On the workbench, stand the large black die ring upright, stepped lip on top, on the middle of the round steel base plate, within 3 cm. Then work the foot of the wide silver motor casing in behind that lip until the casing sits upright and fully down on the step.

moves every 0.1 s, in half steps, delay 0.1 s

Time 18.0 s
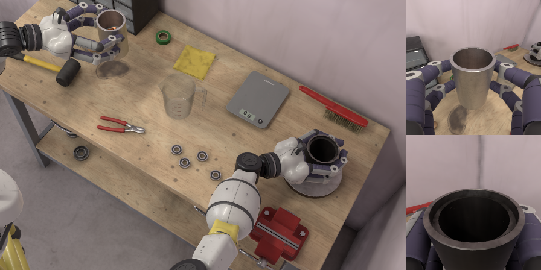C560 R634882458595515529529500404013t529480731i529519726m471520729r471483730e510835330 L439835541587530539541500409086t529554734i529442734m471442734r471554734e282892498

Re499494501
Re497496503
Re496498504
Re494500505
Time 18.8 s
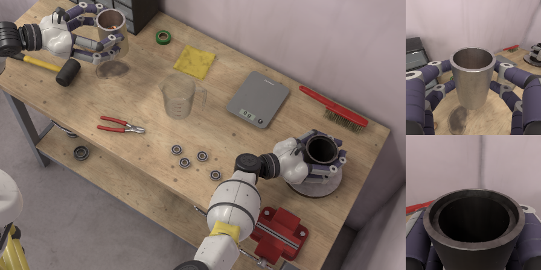C560 R633882458594515530530500405013t529480731i529519726m471520729r471483730e511833328 L439835541587530539541500409086t529554734i529442734m471442734r471554734e282893498

R502512496t500499499i500502500m500502500r500499500 L522488486501502499500
R497510497t500497499i500503500m500504500r500497500 L541486477501506499500
Rt500490500i500511503m500511502r500489501 L560484465501508499500
R497508497t500473501i500532506m500530504r500471502 L575482458502510496500
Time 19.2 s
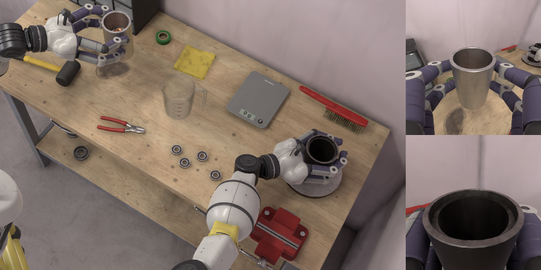C560 R633882458595513529530500404023t529475732i529523727m471523729r471478731e510834329 L445834539588530537539500408086t529554734i529442734m471442734r471554734e283889501

Rt500459501i500552506m500540504r500453502 L587482450502510496500
Rt500459501i500549504m500542503r500453501 L591480449502512496500e520416544
R492506499t500473501i500530501m500529501r500469501 L582482454502512496500e515406541
R489502497500500500500i500508501r500487501 L572480457502512496500e515408535
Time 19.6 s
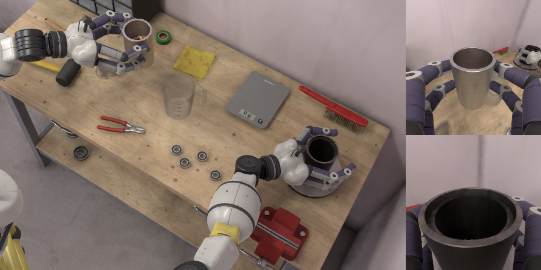C560 R634883457594513530530500405121t529429734i529575734m471567734r471429734e511834329 L463833529590529531533500406086t529554734i529442734m471442734r471554734e287875509

R486500494m500506500 L562482464500510497500
R481496493m500503500 L548482473501508499500
R476494492 L537486478501508499500
R474492489 L530484479e526498511
